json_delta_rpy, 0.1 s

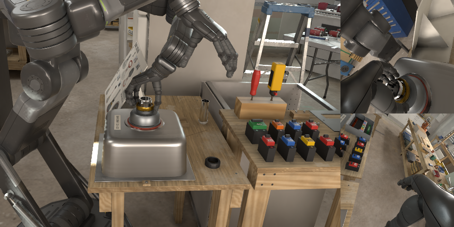R 529 -187 391, -1 0 -100, 100 0 -1, 96, tips 15 -12 123, 21 106 124, 4 106 125, -13 107 122, -28 104 102. L 315 -27 191, 0 -1 -100, 98 -22 0, 63, tips 15 -8 124, 22 -86 125, 4 -86 125, -13 -86 122, -27 -89 109. Base. Camera 675 -995 623, -25 88 -41, 95 30 7

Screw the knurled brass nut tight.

{"left": {"position": {"x": -0.6, "y": 0.1, "z": -0.3}, "rotation": {"roll": 0.1, "pitch": 0.0, "yaw": 12.0}}}
